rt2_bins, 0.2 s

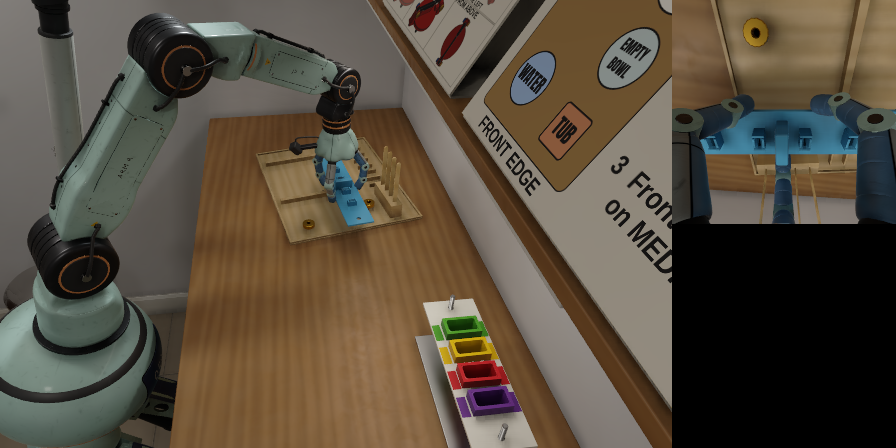R 447 257 85, 1 1 -100, 37 93 1, 68, tips 0 -40 146, 33 17 146, -43 24 147. Base. Camera 319 -726 756, 10 78 -62, 99 -13 0

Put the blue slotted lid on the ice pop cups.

0 132 84 133 128 128 125 159 128 128 128 129 126 128 128 128 128 128 128 128
